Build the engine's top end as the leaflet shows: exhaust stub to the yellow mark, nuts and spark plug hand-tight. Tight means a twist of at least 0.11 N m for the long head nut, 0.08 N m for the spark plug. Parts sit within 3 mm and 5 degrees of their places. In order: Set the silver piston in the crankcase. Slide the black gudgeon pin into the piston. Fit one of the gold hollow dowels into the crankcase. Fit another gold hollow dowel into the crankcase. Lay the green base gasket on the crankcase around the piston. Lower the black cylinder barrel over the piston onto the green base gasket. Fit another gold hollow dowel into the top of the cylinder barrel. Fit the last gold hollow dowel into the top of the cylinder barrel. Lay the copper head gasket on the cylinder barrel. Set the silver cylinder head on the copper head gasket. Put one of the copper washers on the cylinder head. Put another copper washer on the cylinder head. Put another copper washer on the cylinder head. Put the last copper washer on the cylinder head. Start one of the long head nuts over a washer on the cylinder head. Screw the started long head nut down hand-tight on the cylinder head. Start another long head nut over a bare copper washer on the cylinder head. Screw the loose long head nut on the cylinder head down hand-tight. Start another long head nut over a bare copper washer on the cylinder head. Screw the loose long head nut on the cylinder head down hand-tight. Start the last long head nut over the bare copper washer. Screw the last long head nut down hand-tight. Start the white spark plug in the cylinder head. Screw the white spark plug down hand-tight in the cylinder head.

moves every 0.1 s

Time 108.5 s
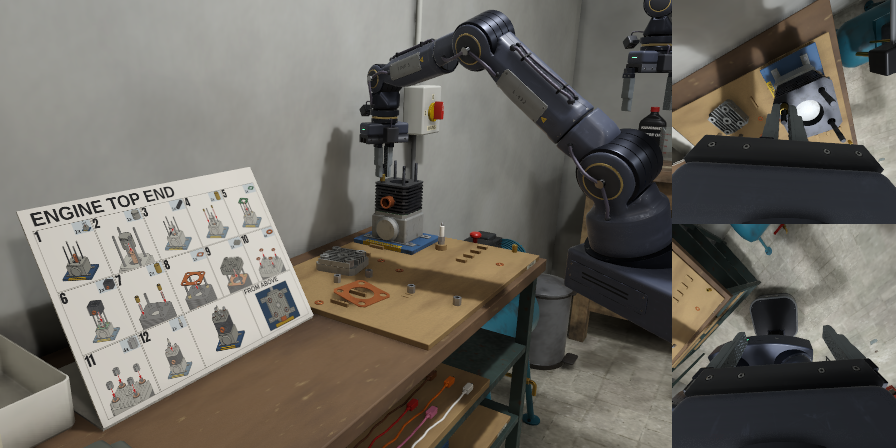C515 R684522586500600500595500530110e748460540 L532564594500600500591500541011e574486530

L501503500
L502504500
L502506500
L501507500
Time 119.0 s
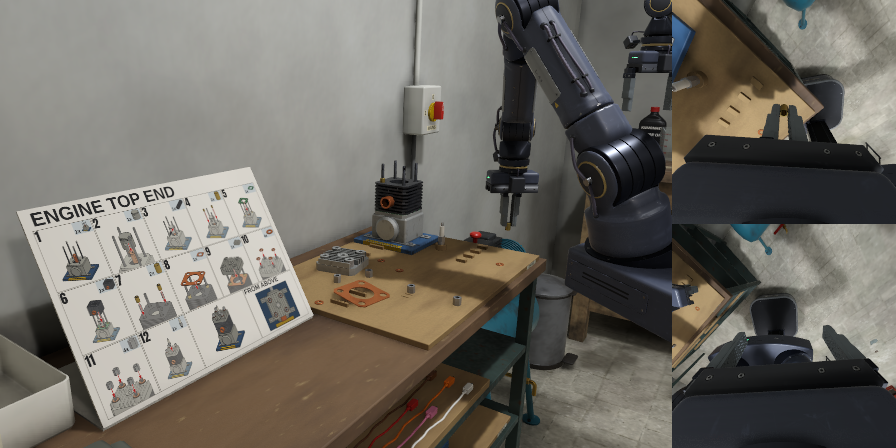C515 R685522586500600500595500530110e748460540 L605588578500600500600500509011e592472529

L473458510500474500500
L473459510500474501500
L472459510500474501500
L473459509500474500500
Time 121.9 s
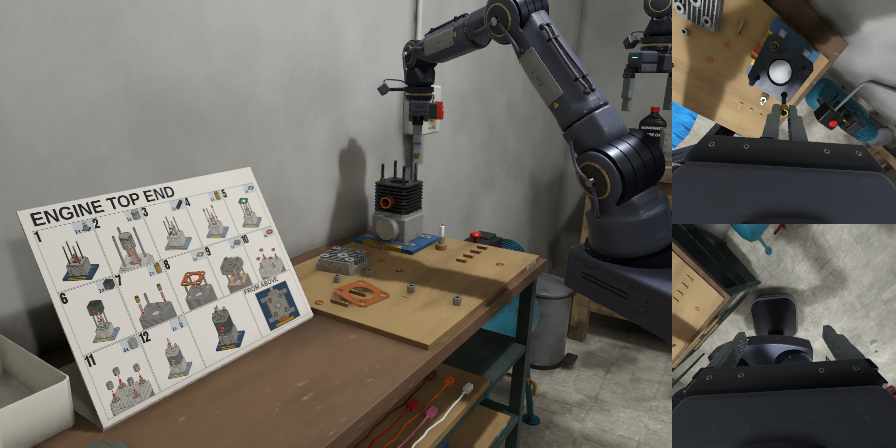C515 R684522586500600500595500530110e748460540 L552550598500600500510500599011e588474530

L501504499
L501505499
L501505499
L501505499
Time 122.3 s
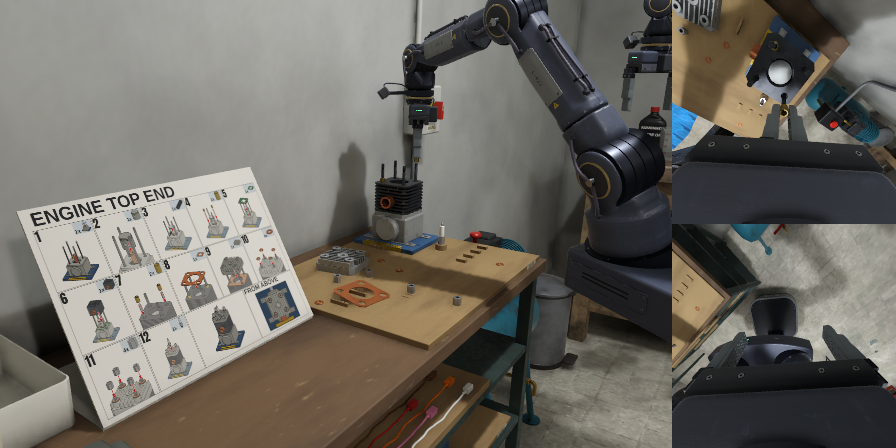C515 R684522586500600500595500530110e748460540 L553553598500600500510500599011e587475530

L500505499
L500505499
L501503499
L501501499
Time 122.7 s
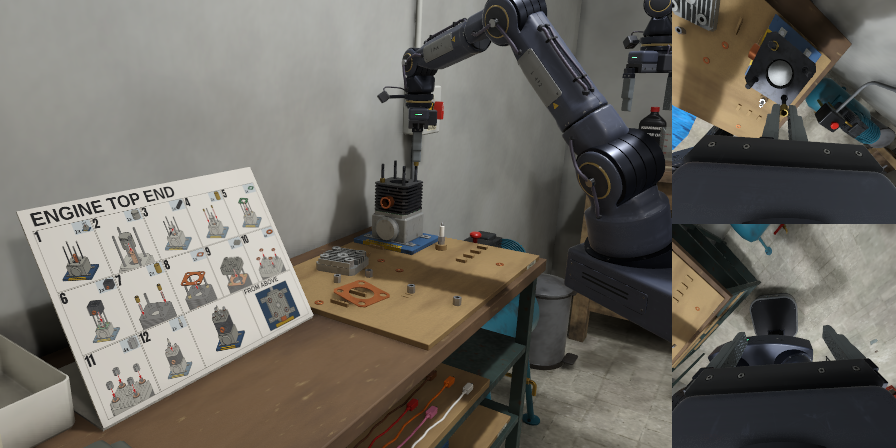C515 R684522586500600500595500530110e748460540 L552555598500600500510500600011e587475530

hold
hold
L501509499
L501518499e494506503
L501522499
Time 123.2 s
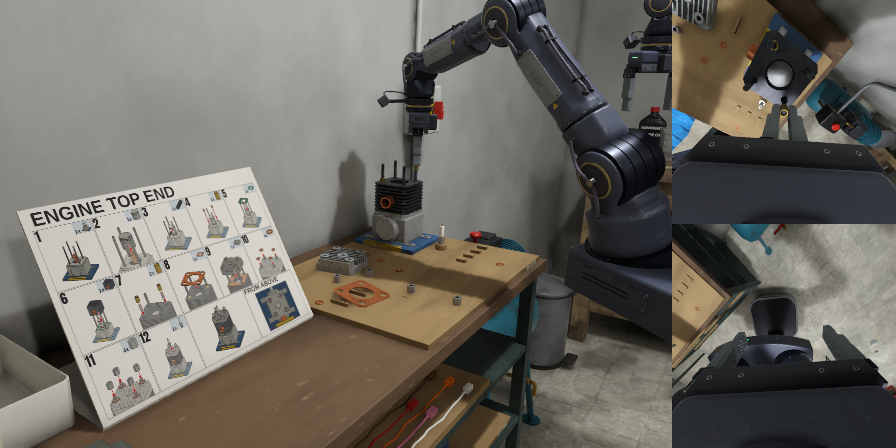C515 R684522586500600500595500530110e748460540 L552558598500600500510500600011e586476531

L501517500
L501510499
hold
hold
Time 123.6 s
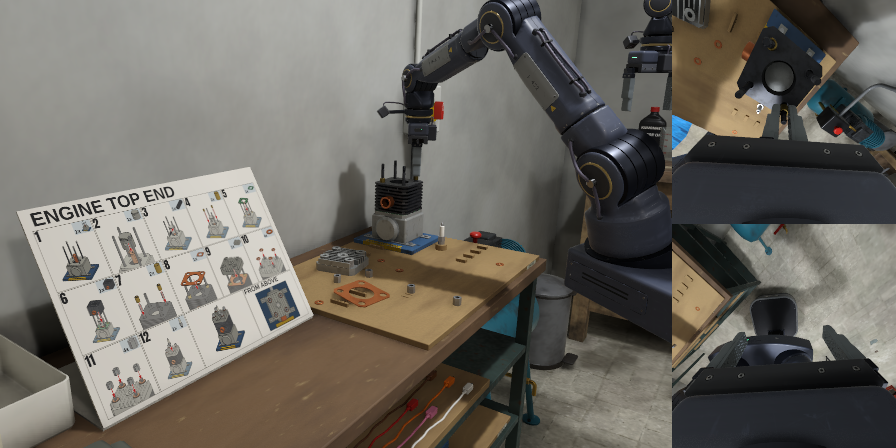C515 R684522586500600500595500530110e748460540 L552563598500600500510500600011e585477532

hold
L500499500
L500500500
L500502500
L501503500
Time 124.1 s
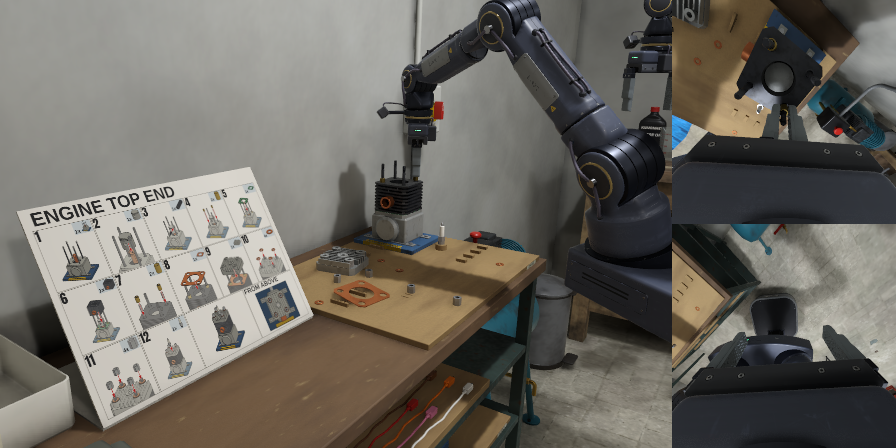C515 R684522586500600500595500530110e748460540 L552564598500600500510500600011e585477532

L501505500
L501505500
L500505500
L500508500
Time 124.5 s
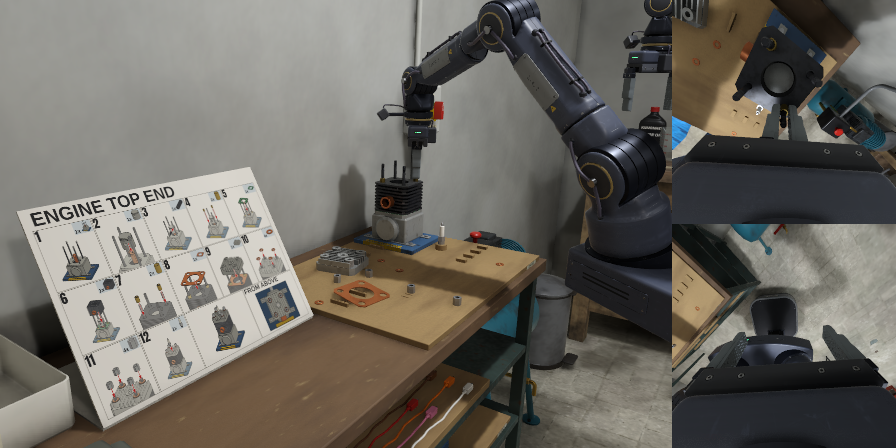C515 R685522586500600500595500530110e748460540 L552565598500600500510500600011e585478533

L500508500
hold
L500499499
hold
hold
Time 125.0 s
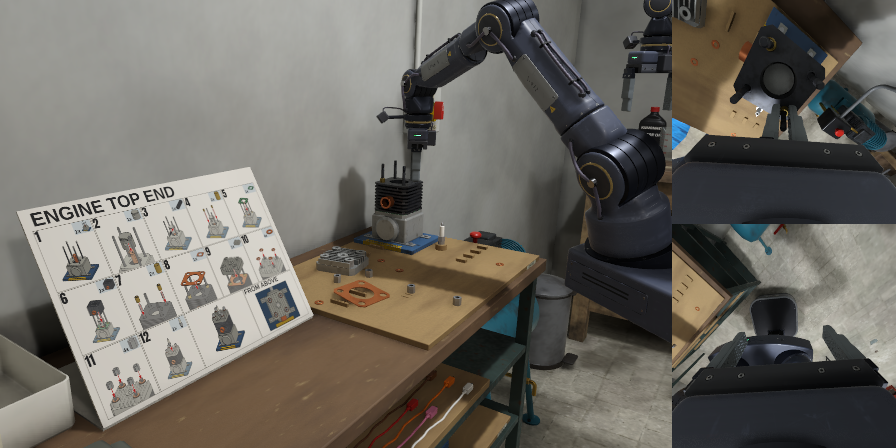C515 R684522586500600500595500530110e748460540 L552567598500600500510500600011e585478533

hold
L501499500
hold
L501499500500500500510
L501499500500500500509
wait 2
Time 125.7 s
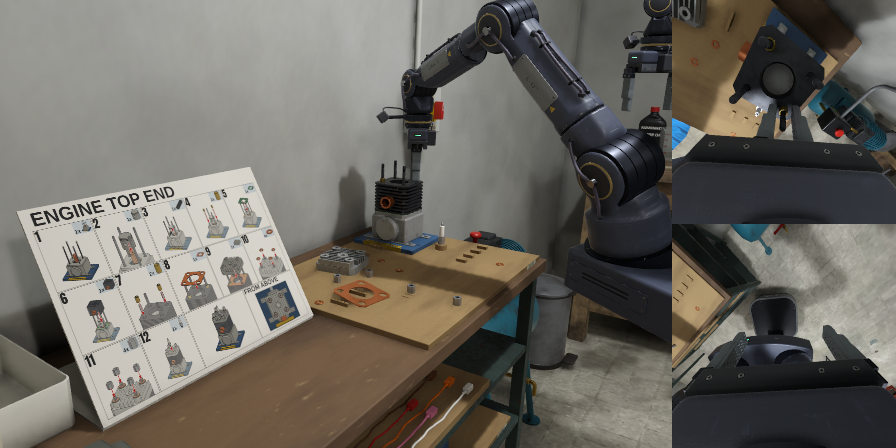C515 R684522586500600500595500530110e748460540 L552567598500600500510500600020e585478533

hold
hold
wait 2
L500486499
L500472498
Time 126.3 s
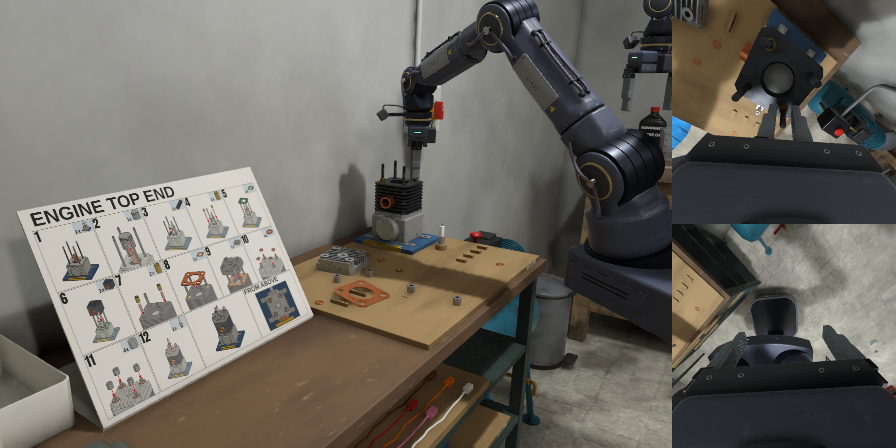C515 R684522586500600500595500530110e748460540 L552563598500600500510500600020e585478533

L499460494
L497459487500499500540
L490463474501494501540
L485473461501489501540
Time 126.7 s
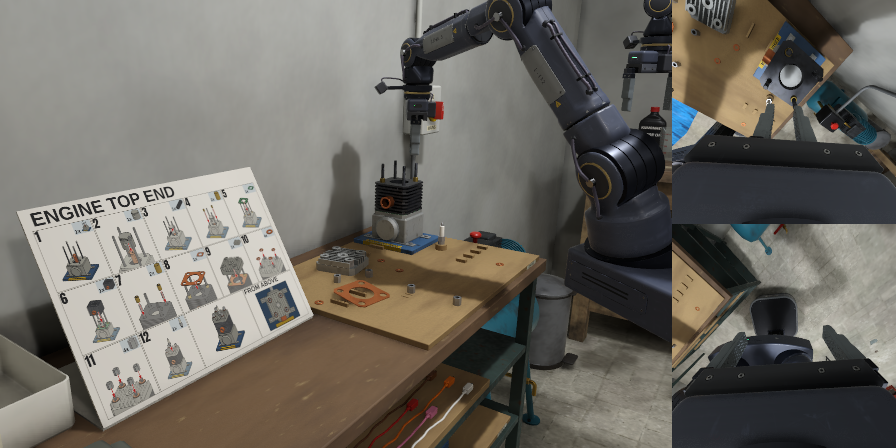C515 R684522586500600500595500530110e748460540 L550548591499600501505499600034e587472525

L482489452501487501540
L480503449501487501540
L480514450501487501540
L480520451501487501530
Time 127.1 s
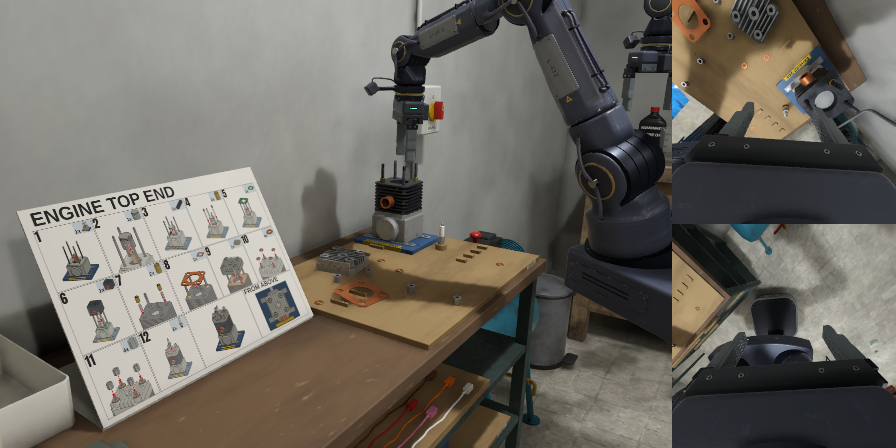C515 R684522586500600500595500530110e748460540 L541550570497600502486498599092e589467512

L481524451502486501500
L482527453502487501500
L482528453501487501500
L482529453501487501500
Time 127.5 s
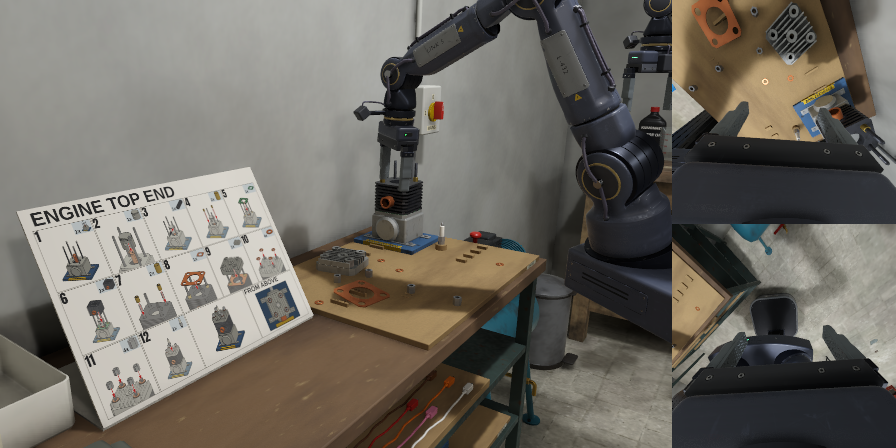C515 R684522586500600500595500530110e748460540 L534562551495600504467495594100e589466504

L483528455502487502500
L482529454502487502500
L482529454502487501500
L482529454502487501500
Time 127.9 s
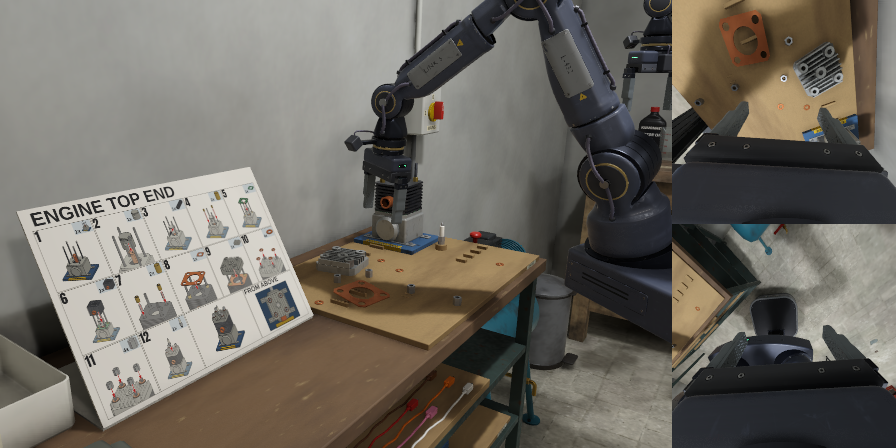C515 R684522586500600500595500530110e748460540 L526574532493600505450492586100e586467502

L483529454502487501500
L483529455502487501500
L483530455502487501500
L484529460503487501500
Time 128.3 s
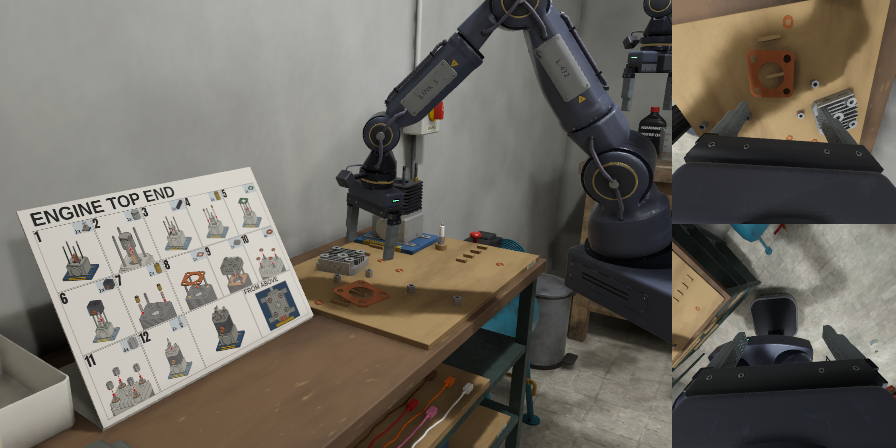C515 R684522586500600500595500530110e748460540 L519587514491599507435489575100e579471501

L489526470502491500500
L494521481
L498512491
L500503497
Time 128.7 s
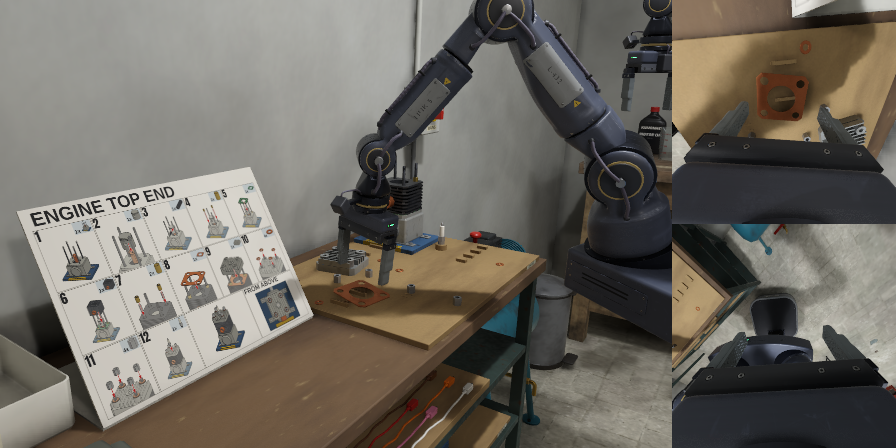C515 R684522586500600500595500530110e748460540 L516594507491599508431488571100e573476500

L501499499500500501500
hold
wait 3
L501498500
hold
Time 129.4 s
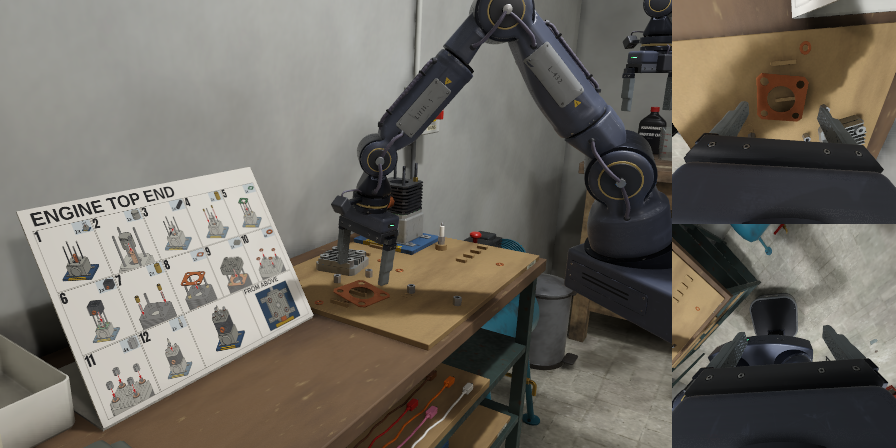C515 R684522586500600500595500530110e748460540 L516594507490599508431488571100e573476500

hold
hold
L501510500
L501521500501500499500
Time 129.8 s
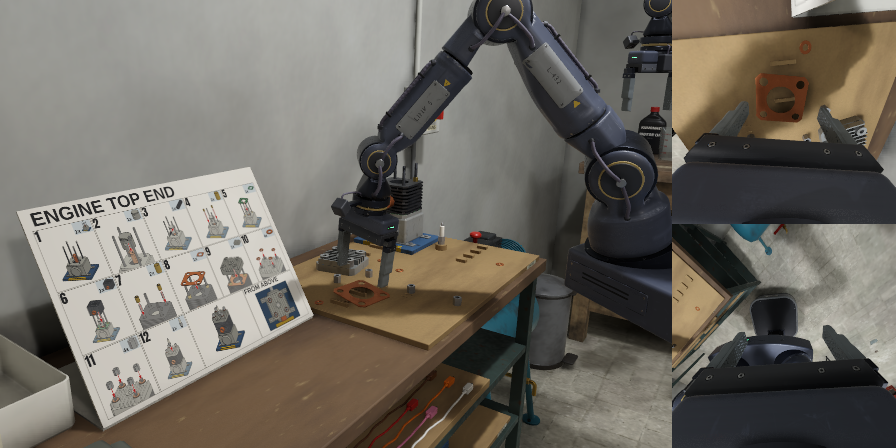C515 R684522586500600500595500530110e748460540 L516597507490599508431488571100e572477501

L502526499
L501522499
L501512499
L501504500
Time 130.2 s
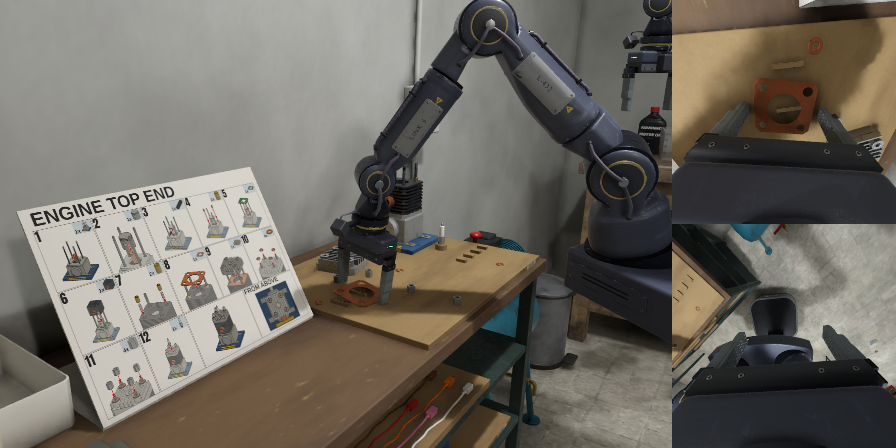C515 R684522586500600500595500530110e748460540 L516604507491599508431488571101e567482501

hold
L501500500500500501473
hold
hold
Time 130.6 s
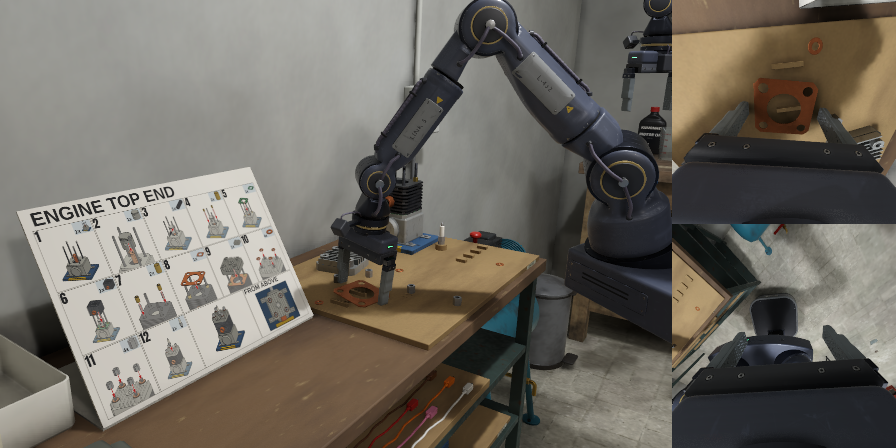C515 R684522586500600500595500530110e748460540 L516604507491599508431488571099e567482502

hold
hold
hold
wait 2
L501500500500500500527
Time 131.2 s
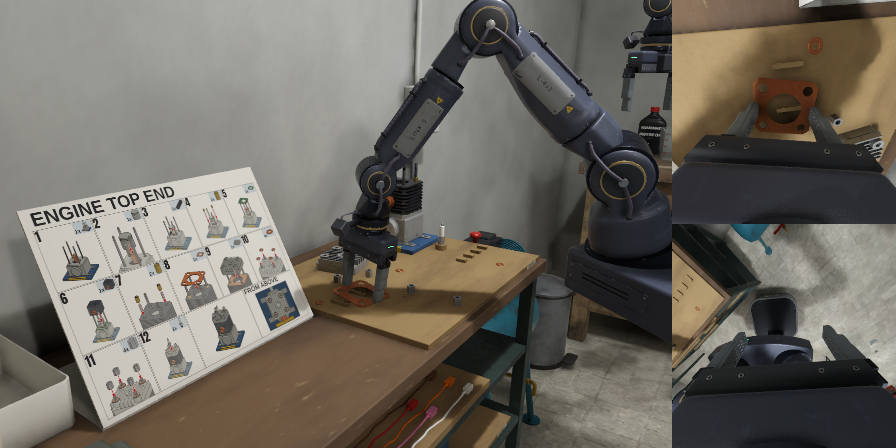C515 R684522586500600500595500530110e748460540 L516605507491599508431488571074e567482501

hold
hold
hold
L502500498
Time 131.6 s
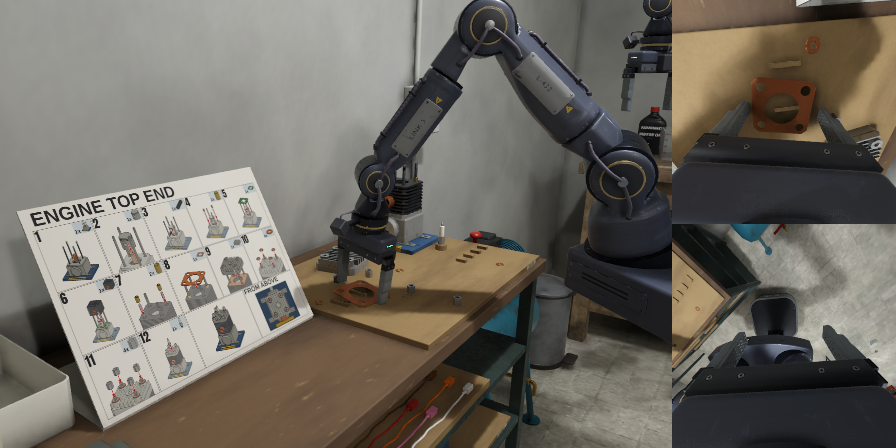C515 R684522586500600500595500530110e748460540 L516604507491599508431488571100e567482502

hold
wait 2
L502489498
L502478498
L501472499
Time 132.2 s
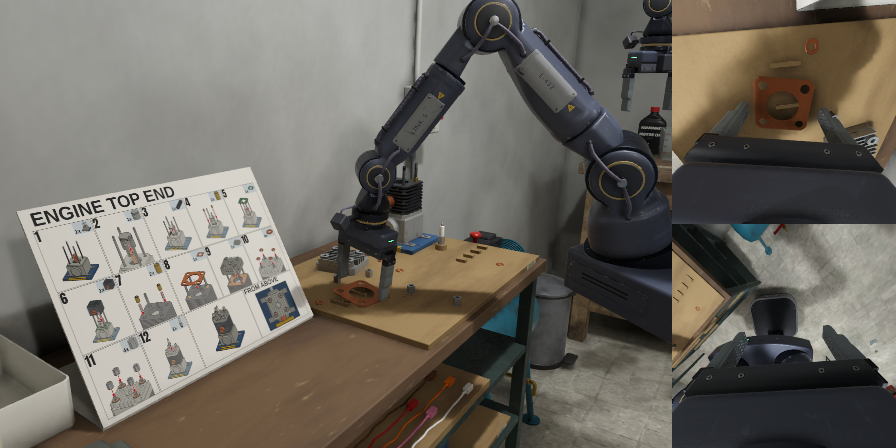C515 R684522586500600500595500530110e748460540 L516600507491599508431488571101e569480501

L501476499
L501485500
L501494499
hold
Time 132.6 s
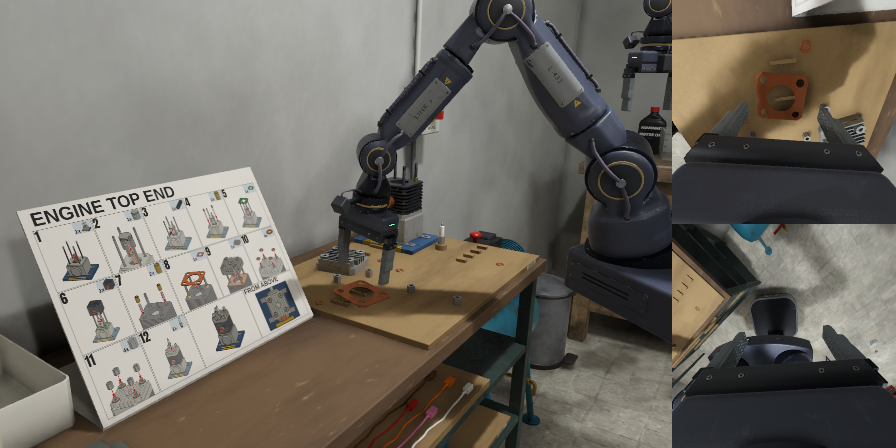C515 R684522586500600500595500530110e748460540 L516594507491599508431488571101e573476500

hold
hold
L501510500501500500500
L501521500
L501526499
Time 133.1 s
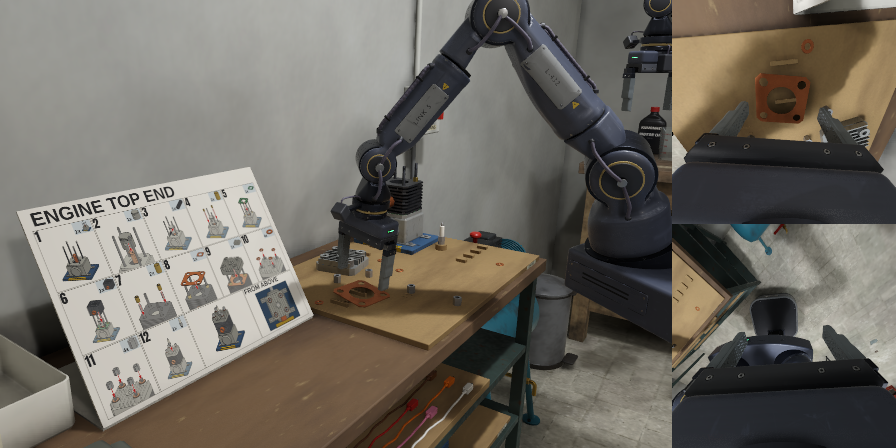C515 R684522586500600500595500530110e748460540 L516599507491599509431488571101e570479501

L501521499
L501513499500499500500
hold
hold
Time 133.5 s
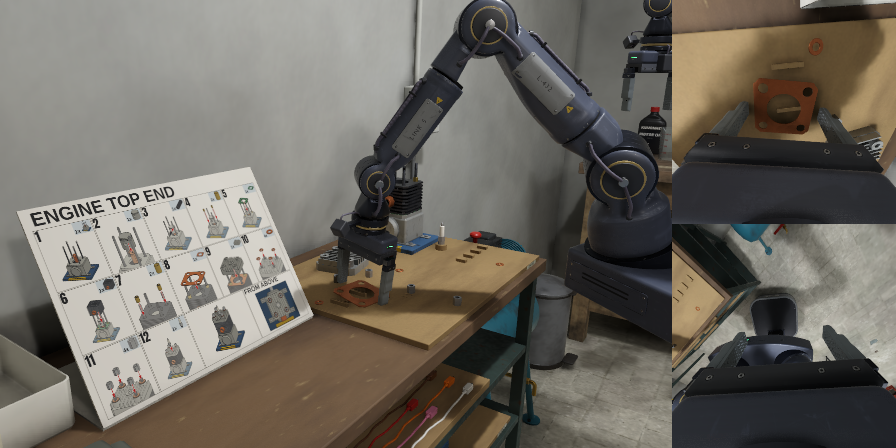C515 R684522586500600500595500530110e748460540 L516604507491599508430488571101e567482502

L501500500501500500473
hold
hold
hold
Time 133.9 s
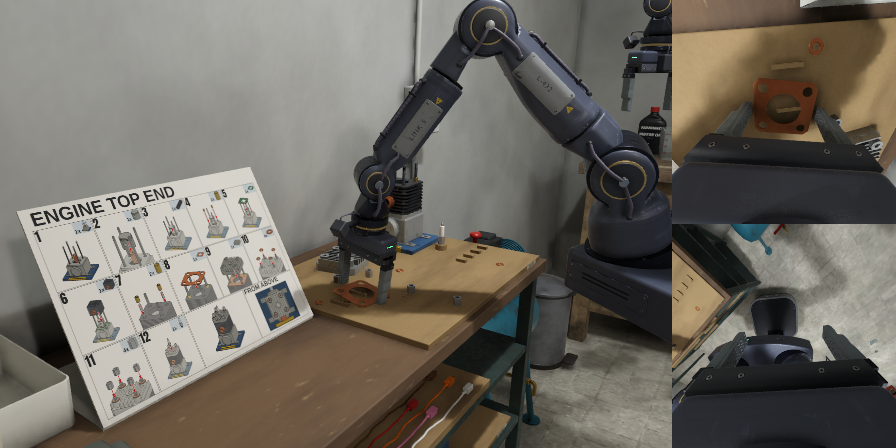C515 R684522586500600500595500530110e748460540 L516605507492599509430488570086e566482501

hold
hold
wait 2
L501499500500500500526
hold
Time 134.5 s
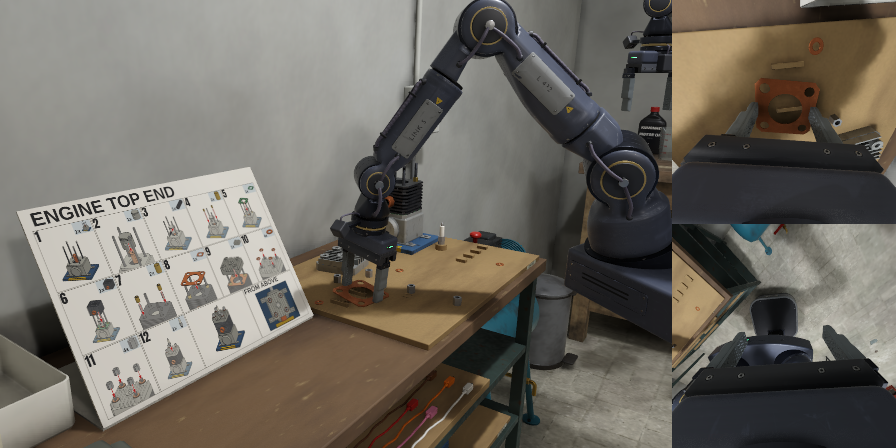C515 R684522586500600500595500530110e748460540 L516605507492599509430488571074e566482501

hold
hold
hold
hold
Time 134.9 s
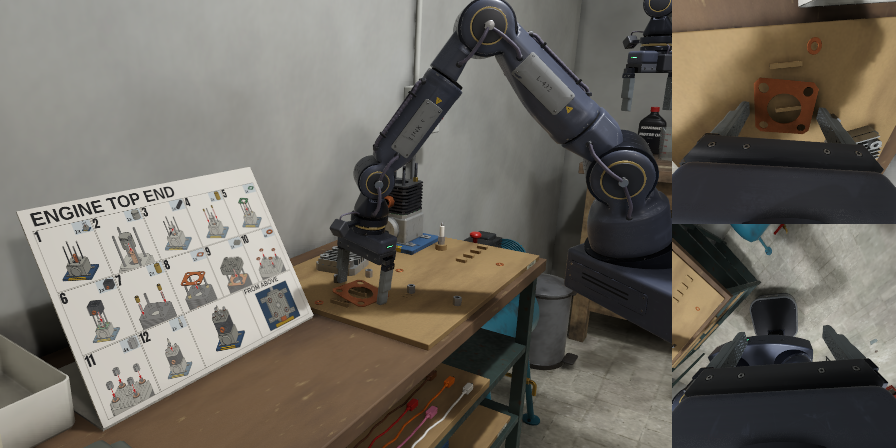C515 R684522586500600500595500530110e748460540 L516604507492599509430488571099e567482501

L502500498
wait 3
L502489498
L502478498
L501473500500500501500
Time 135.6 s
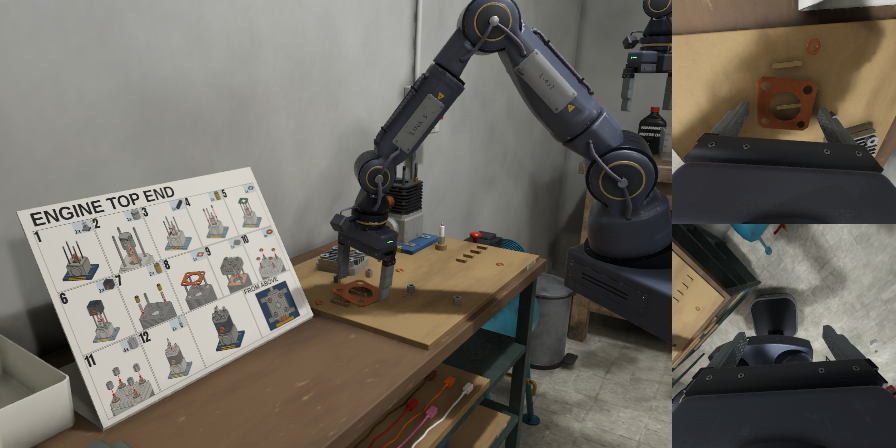C515 R684522586500600500595500530110e748460540 L516601507492599509430488571100e569480501

L501476500
L501485500
L500493499
hold
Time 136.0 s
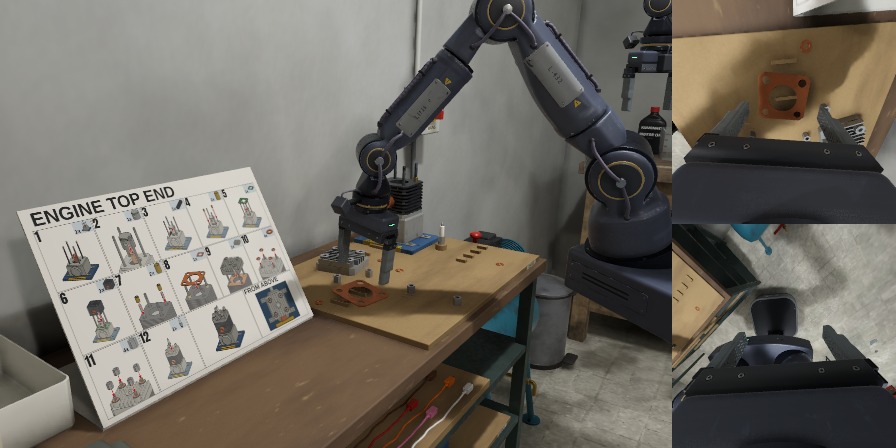C515 R684522586500600500595500530110e748460540 L516594507491599509430488571100e573476500

hold
L500510501
L499521502
L500526501
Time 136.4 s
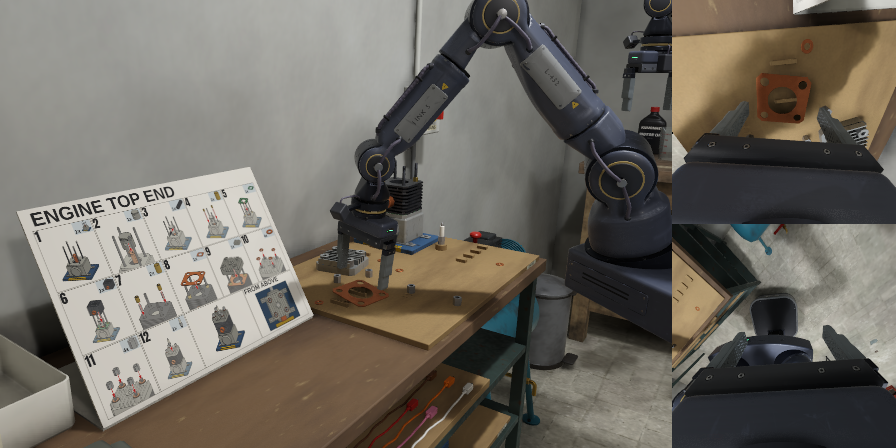C515 R684522586500600500595500530110e748460540 L516598507491599509430488571100e570479501

L501522500
L501514499
L501504499
L501500499501500500474
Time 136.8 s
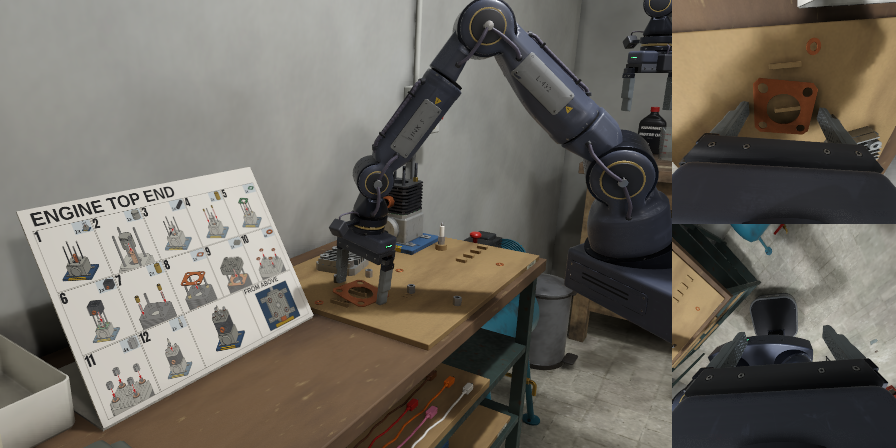C515 R684522586500600500595500530110e748460540 L516604507491599508430488570100e566482502

hold
hold
L501500500500501501500
hold
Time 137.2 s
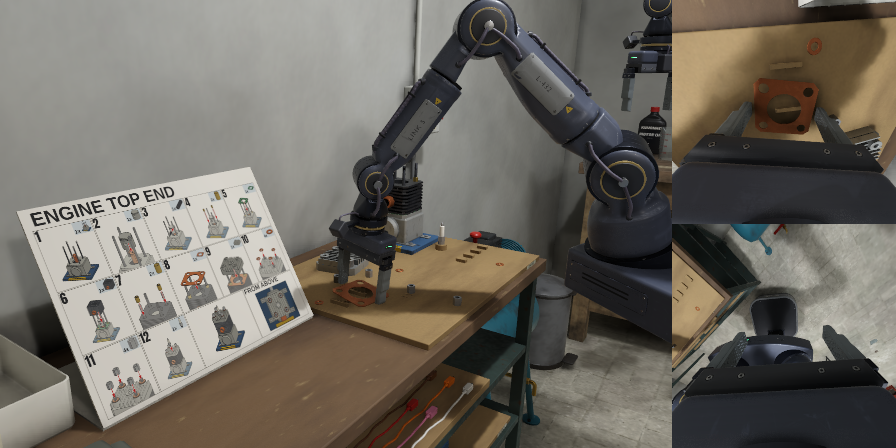C515 R684522586500600500595500530110e748460540 L516605507491599509430488571084e566483502

L501500500
hold
hold
L501500499500500500527
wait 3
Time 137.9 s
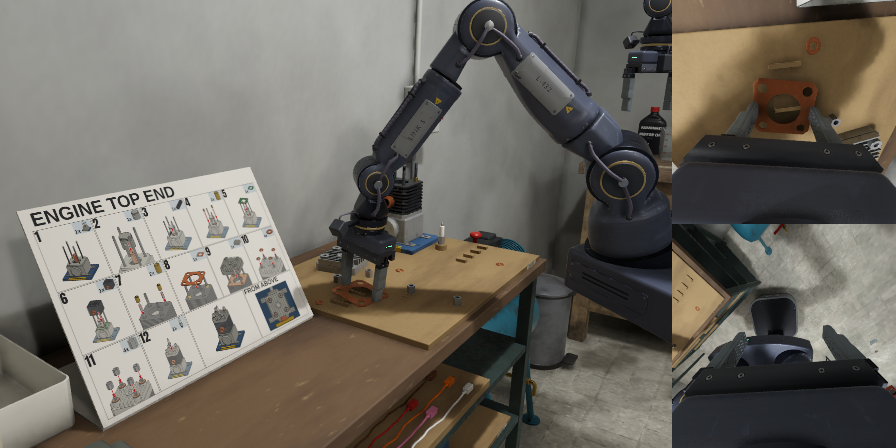C515 R684522586500600500595500530110e748460540 L516605507491599509431488571076e566483502

hold
hold
hold
hold
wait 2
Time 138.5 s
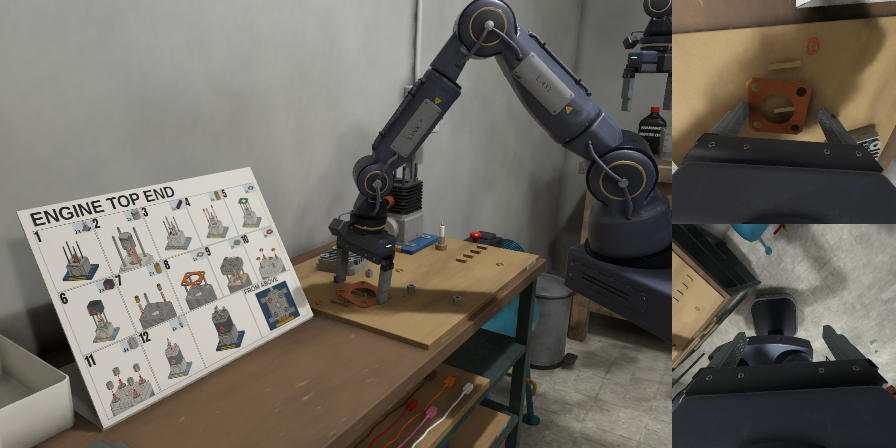C515 R684522586500600500595500530110e748460540 L516604507492599508431488571100e566482502

L502489499e505494494
L502479499
L501472499
L501476500
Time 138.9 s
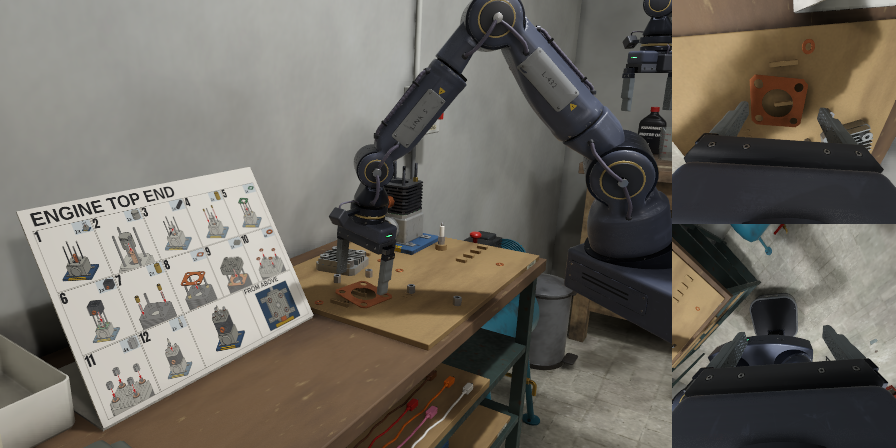C515 R684522586500600500595500530110e748460540 L516598507491599509431488571101e570479500

L501484500
hold
hold
hold
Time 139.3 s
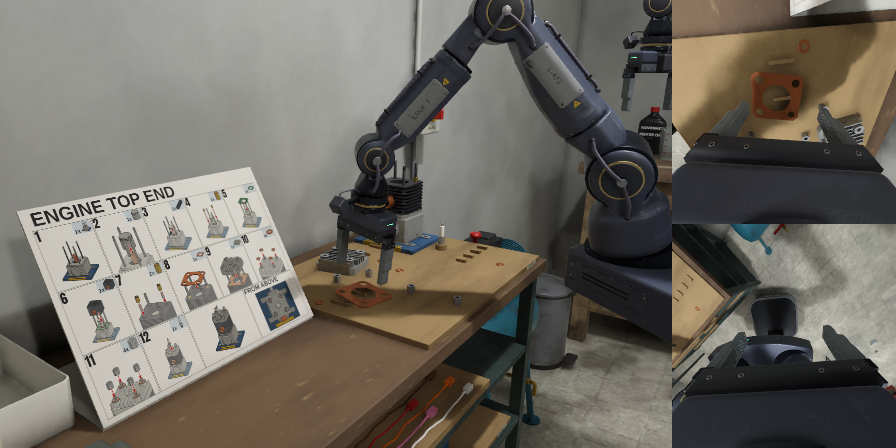C515 R684522586500600500595500530110e748460540 L516594507491599509431488571101e572477500

L501499499499510501491
L501499500499521502500
L500499500498533503500
L500500499497539504500
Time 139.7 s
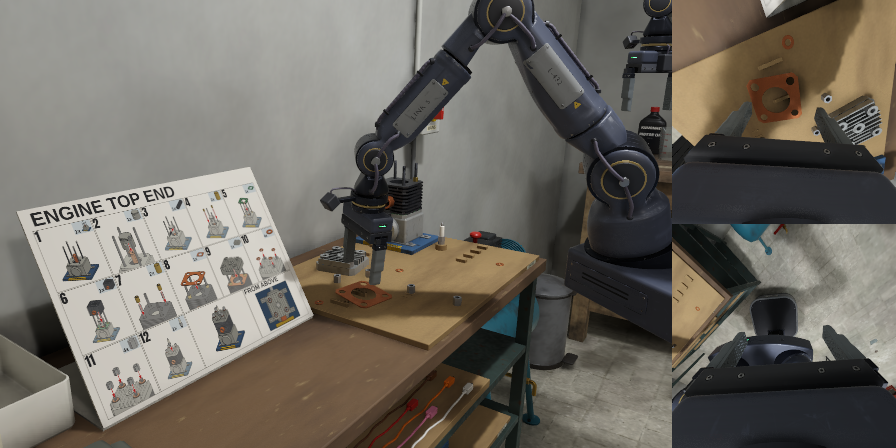C515 R684522586500600500595500530110e748460540 L516594508491599509459488590092e572477498

L501500499496543504500
L501499500496544504500
L501499500497544504500
L501499500497544504500
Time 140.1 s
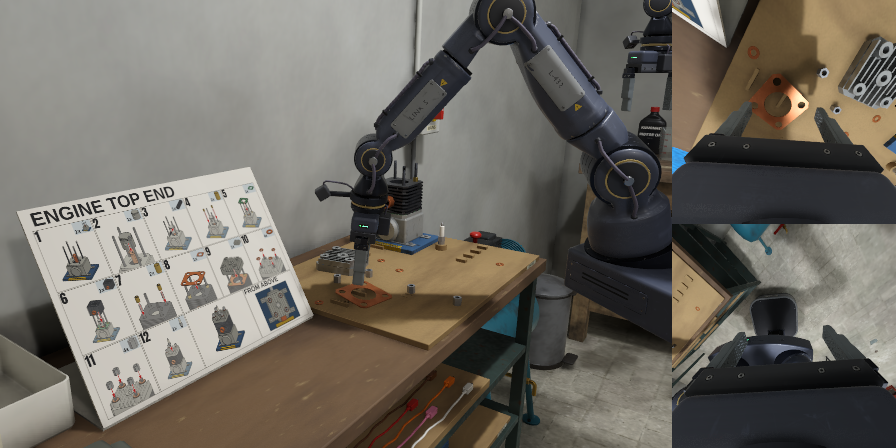C515 R684522586500600500595500530110e748460540 L516595508492599509520493598092e571477494

L501499499496543504500
L501499500496541504500
L501499500497534503500
L501499500499524502500
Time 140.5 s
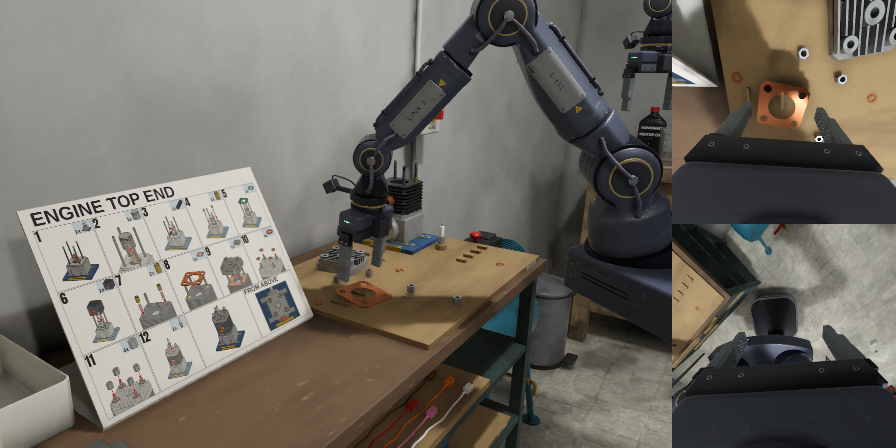C515 R684522586500600500595500530110e748460540 L515594508492599509567499574092e571477491

L501499499499513501500
hold
hold
hold
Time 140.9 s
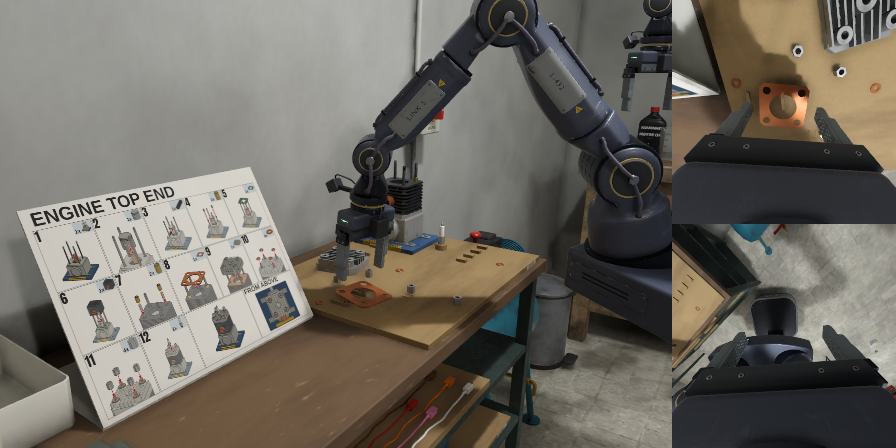C515 R684522586500600500595500530110e748460540 L516594508492599509572500569092e571478491

L501510499
L501521499501499501500
L500527499
L501523499
